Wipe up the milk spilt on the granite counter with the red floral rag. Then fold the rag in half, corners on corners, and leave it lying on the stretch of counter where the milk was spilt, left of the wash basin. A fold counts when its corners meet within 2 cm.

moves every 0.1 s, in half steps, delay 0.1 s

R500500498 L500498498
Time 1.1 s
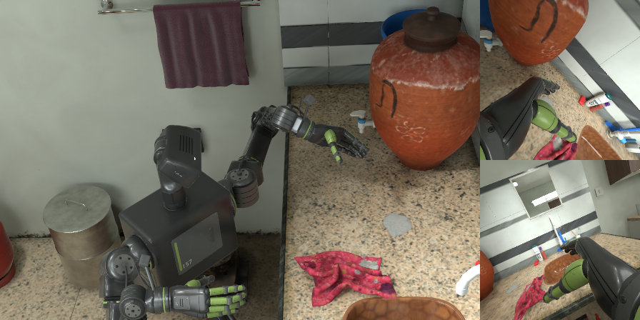C539 R461817525574534559568467434096t515488623i521606624m504606625r487607622l472604602e386882498 L551814637555538425429473435096t515512623i521394624m504394625r487393622l472396602e489836712

R500496498 L500494498
R500488496e500488500 L500486498e500488500
R500476496e498476502 L500474496e500474500
R500464496e498464502 L500464496e498462500
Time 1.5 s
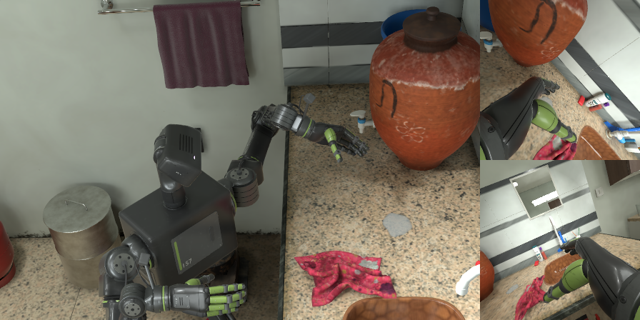C539 R461815525574534559568467434096t515488623i521606624m504606625r487607622l472604602e386881497 L551812637555538425429473435096t515512623i521394624m504394625r487393622l472396602e490835712

R500454498e502454498 L500454496e502456500
R500444498e504444492 L500444498e506450498
R500450498e502450496 L500448498e504454498
R498454496e500454498 L500454498e502456500
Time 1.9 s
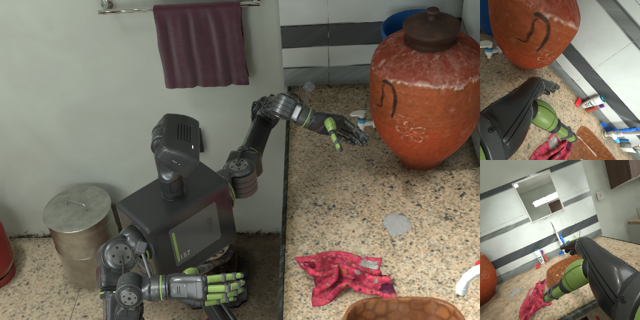C539 R461804525574534559568467434096t515488623i521606624m504606625r487607622l472604602e386871497 L552801637555538425429473435096t515512623i521394624m504394625r487393622l472396602e490826712

R498460498e500462502 L498460498e498460500
R500456498e500456500 L498454498e500456500
R500456498e500456500 L498454498e500456500
R500456498e500456500 L500454496e500456500
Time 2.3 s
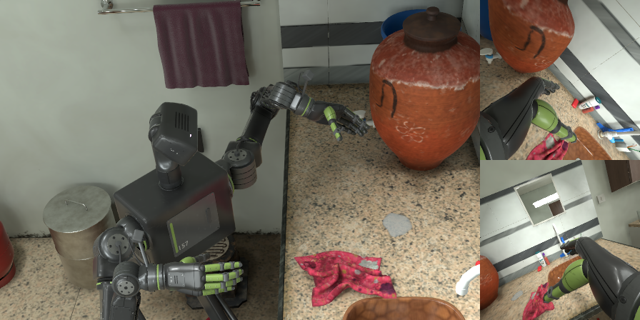C539 R461795525574534559568467434096t515488623i521606624m504606625r487607622l472604602e386861497 L551792637555538425429473435096t515512623i521394624m504394625r487393622l472396602e490817712

R498458498e500460500 L500458496e500458500
R498458498e500460500 L500458498e500460500
R500460498e500462502 L498460498e498462500
R500458498e500458502 L498456498e500458500
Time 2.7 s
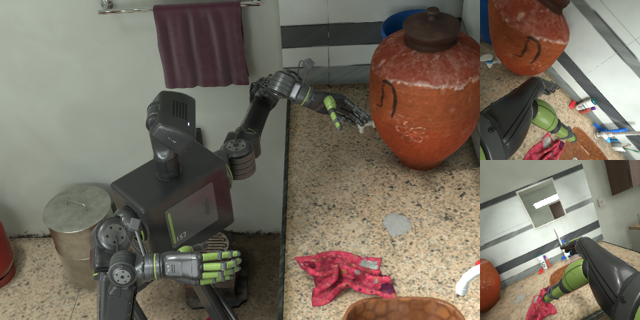C539 R461786525574534559568467434096t515488623i521606624m504606625r487607622l472604602e386852496 L552783636555538425429473435096t515512623i521394624m504394625r487393622l472396602e491807712

R498458498e498458502 L500456498e498456500
R498458498e498458500 L500456498e498458500
R498462498e498464502 L498462498e498462502
R500472498e496474508 L498472498e492468501
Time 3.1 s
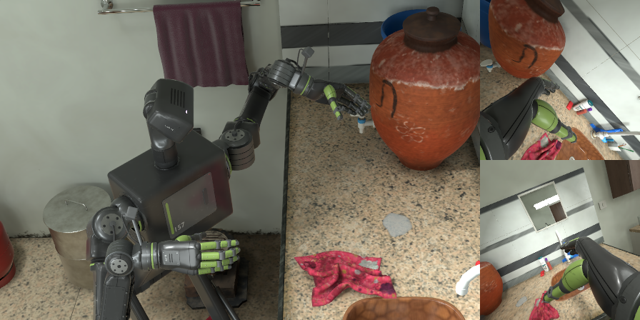C539 R461777525574534559568467434096t515488623i521606624m504606625r487607622l472604602e386843497 L552774636555538425429473435096t515512623i521394624m504394625r487393622l472396602e490798712

R500486498e497488508 L498486500
L498494500
hold
hold
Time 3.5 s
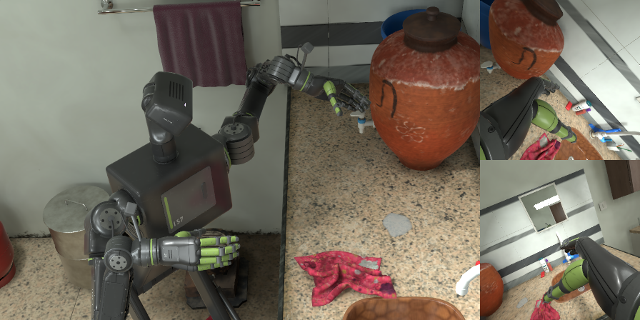C539 R461775524574534559568467434096t515488623i521606624m504606625r487607622l472604602e385840498 L552772636555538425429473435096t515512623i521394624m504394625r487393622l472396602e489794713

hold
hold
hold
R498498500 Li501500500r500511501l500502501
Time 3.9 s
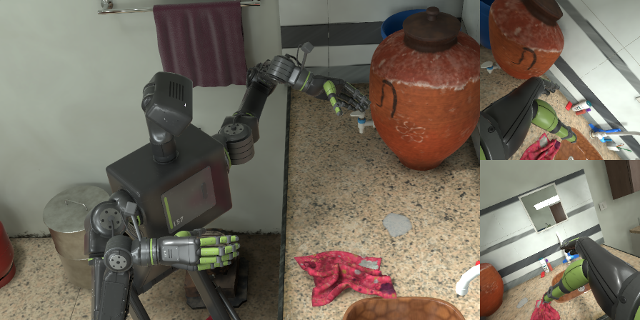C539 R461775524574534559568467434096t515488623i521606624m504606625r487607622l472604602e386840498 L552772636555538425429473435096t515512623i521394624m504394625r487393622l472396602e489794713

Li502500500m501500500r500542494l502524507
Li502500500m502500500r502563467l506554496
Lr503551448l507561468
Lr502523457l505538455
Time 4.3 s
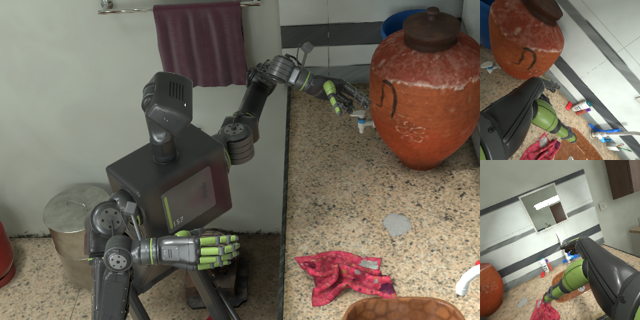C539 R461775525574534559568467434096t515488623i521606624m504606625r487607622l472604602e386840498 L552772636555538425429473435096t515512623i523395624m505394625r488450602l476438605e489794712

Ll501511465
Ll500500486
Lt500499500i501501500m500501500r500499495l500499494
L516510493508506499500t500488501i500515501m500512500
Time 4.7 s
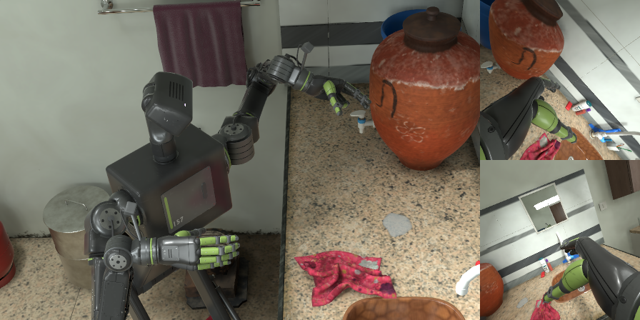C539 R461775525574534559568467434096t515488623i521606624m504606625r487607622l472604602e386840498 L552772636555538425429473435096t515512623i523395624m506394625r490460570l478462563e489794712

L545526485520514495500i500515501
L566538478528518494500t500486501i500513500m500512500
L570542476530520494500t500488500i500511500m500512500
L564544476528520494500t500487500i500512500m500512500
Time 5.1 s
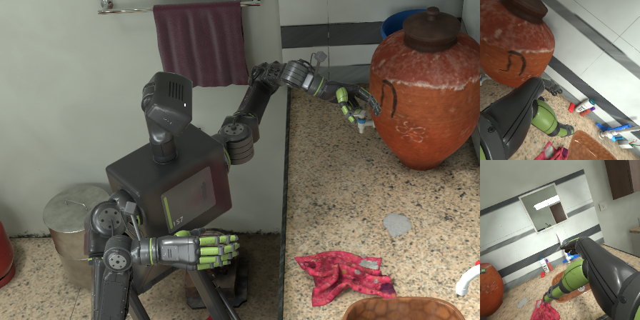C539 R461775525574534559568467434096t515488623i521606624m504606625r487607622l472604602e386840498 L562779633548548427422486439074t515498624i523411625m506407625r490459566l478461560e492794712

L554546473528520494500t500488500i500512500m500512500
L538554468530520494500t500488500i500512500m500512500
L518562465530520494500t500490500i500512500m500512500
L503568460530520494500t500491500i500512500m500512500
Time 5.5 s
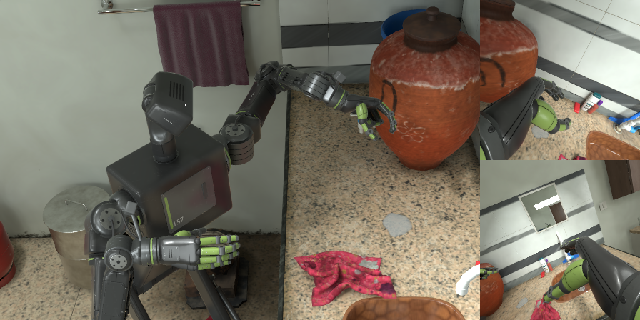C539 R461775525574534559568467434096t515488623i521606624m504606625r487607622l472604602e386840498 L572791628540562432413501450043t515483624i523427625m506423625r490459566l478461560e497791710

L493570457530520494500t500491500i500512500m500512500
L487572457530520494500t500490500i500511500m500512500e525496490
L487574457528520494500t500489500i500506500m500511500
L489574457528520494500t500490500i500504500m500506500
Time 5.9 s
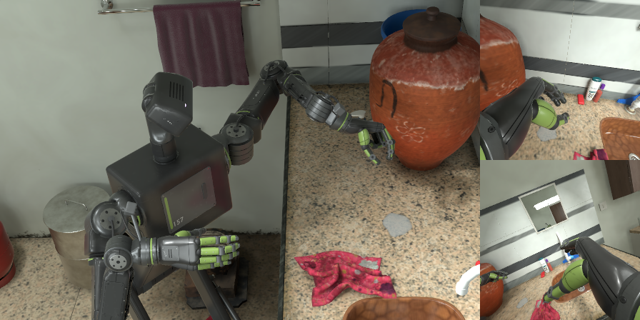C539 R461775525574534559568467434096t515488623i521606624m504606625r487607622l472604602e386840498 L571807619533574442407515466017t515471625i524441626m506438626r490459566l478461560e501790708

L489574457528520494500t500497499i500504499m500503499l501500499
L487574457530520494500t501487495i499508497m500508496r500500498l501500498
L487574457530520494500t500495499i500503499m500503499r500500499l500500499
L487574457530520494500t501488497i499504499m500505498r500500498l500500498
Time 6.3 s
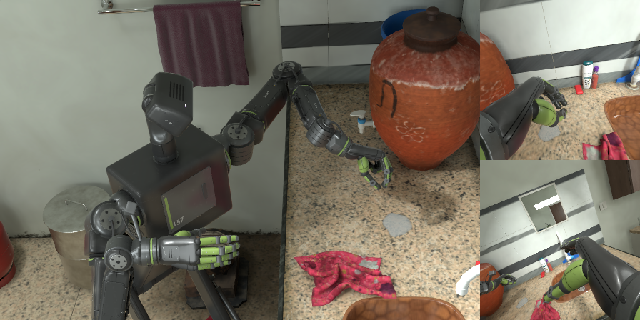C539 R461775524574534559568467434096t515488623i521606624m504606625r487607622l472604602e386840497 L569824610529584455404525484000t516460622i523448624m506447623r490460565l479461559e510789703

L489572457528520494500t502485494i498506497m500506497r500500497l500500497
L489574457528520494500t500505502i500497501m500497502r500500501l500500501
L487574457530520494500i501496501m500495502
L487574457530520494500r500500502l500500502
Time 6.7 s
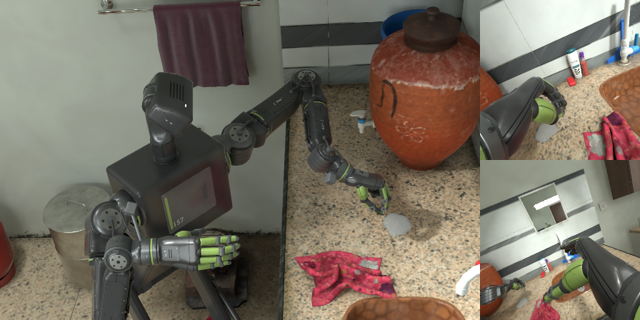C539 R461775524574534559568467434096t515488623i521606624m504606625r487607622l472604602e386840497 L566841601527591470405530505000t516458623i523446625m506447624r490460564l478461558e522791694

L489574457528520494500r500500501l501500501
L488574461526518494500
R496498500 L490568467524516494500
L491564477518510495500
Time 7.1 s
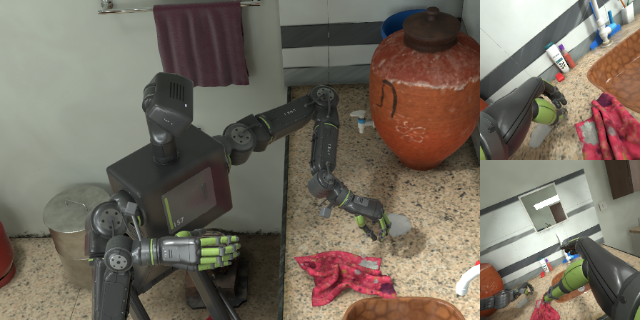C539 R461775524574534559568467434096t515488623i521606624m504606625r487607622l472604602e386840497 L564858593529595486408531525004t515463624i524444625m506443625r490460566l479461560e533800682

L493558488508504499500
L494540498
hold
L498502500
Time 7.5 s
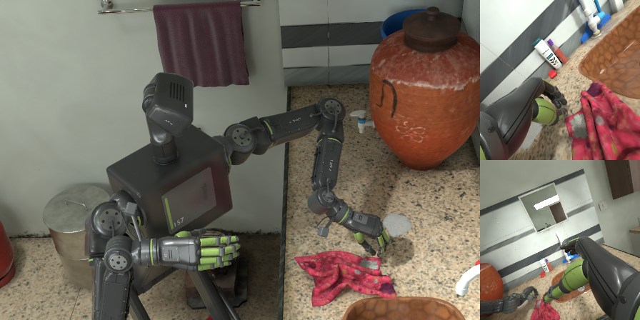C539 R461775524574534559568467434096t515488623i521606624m504606625r487607622l472604602e386840497 L564869591529595491410531530004t515463624i524444625m506443625r490460566l479461560e537806675

hold
hold
L500504504
L503514508
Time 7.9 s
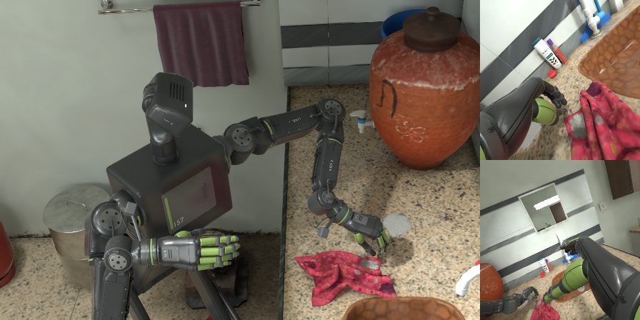C539 R461775524574534559568467434096t515488623i521606624m504606625r487607622l472604602e386840497 L564869591529595491410531530004t515463624i524444625m506443625r490460566l479461560e537806675

L505522512
L505524514e500494504
L503522512
L503520508
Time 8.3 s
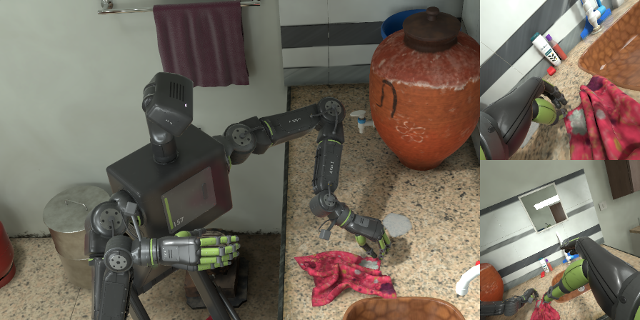C539 R461775524574534559568467434096t515488623i521606624m504606625r487607622l472604602e385840498 L565875594529595491410531530004t515463624i524444625m506443625r490460566l479461560e537806676

L500520504
L500514502
L498512502
L498512502
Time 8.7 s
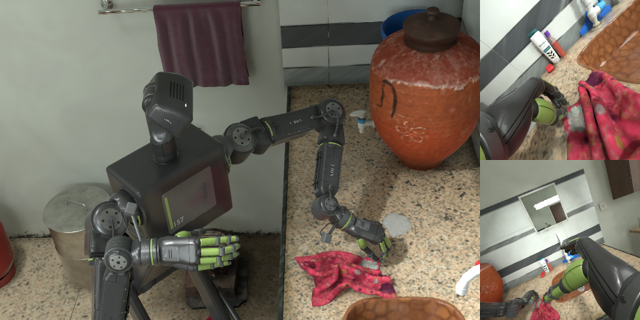C539 R461775524574534559568467434096t515488623i521606624m504606625r487607622l472604602e385840498 L566879594529595491410531530004t515463624i524444625m506443625r490460566l479461560e537807675

L498510502
hold
hold
Lt499500500
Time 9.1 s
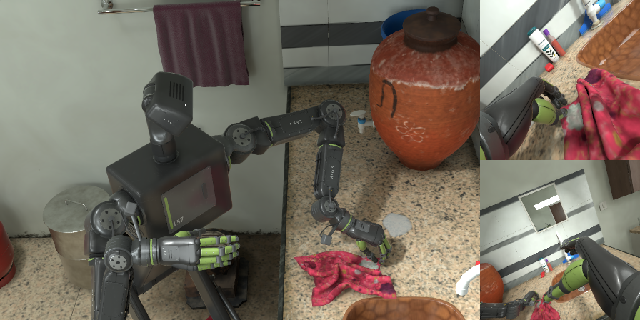C539 R461775524574534559568467434096t515488623i521606624m504606625r487607622l472604602e385840498 L566881595529595491410531530004t515462624i524444625m506443625r490460566l479461560e537808675

hold
L498502500t499501500
L498504500
L498506502
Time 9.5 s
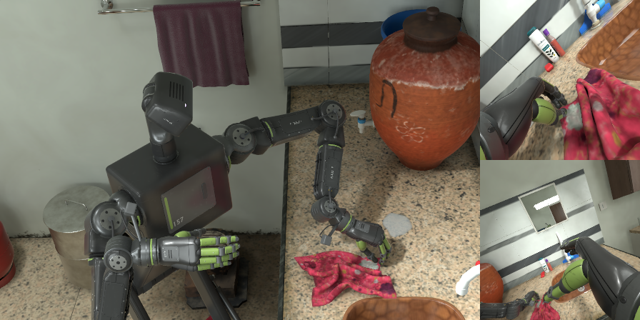C539 R461775524574534559568467434096t515488623i521606624m504606625r487607622l472604602e385840498 L566881594529595491410531530003t515462624i524444625m506443625r490460566l479461560e537808675

hold
hold
L502504502t500503501
L509504513
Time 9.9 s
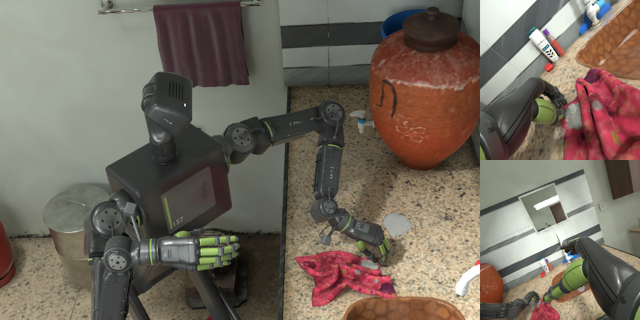C539 R461775524574534559568467434096t515488623i521606624m504606625r487607622l472604602e385840498 L565881594529595491410531530002t515461624i524444625m506443625r490460566l479461560e537808674

L516504527500498500500t500504501
L525504542500492500500t499504501
L533504554500490500500t498505502
L540504565500488500500t497505502
